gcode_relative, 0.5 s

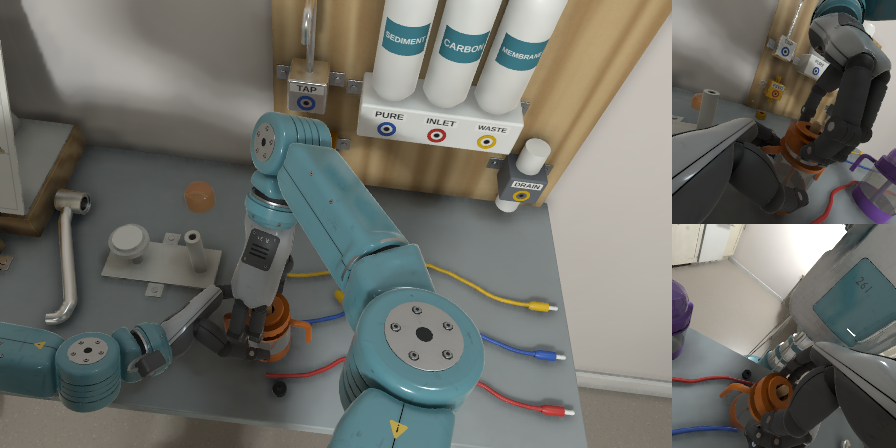R 435 -51 111, 0 0 -100, -100 -5 0, 51, tips 15 14 124, 22 80 125, 5 79 125. L 435 -48 48, 31 -85 -42, -94 -34 0, 51, tips 15 -13 125, 22 -79 125, 4 -79 125. Base. Camera 185 -211 731, 54 18 -82, 42 -90 8

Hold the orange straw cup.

T1 G91 G1 X-0.2 Y-0.1 Z-2.6 A0.0 B0.0 C0.0 S35.7
T2 G91 G1 X0.0 Y0.0 Z0.0 A0.0 B0.0 C0.0 S36.6
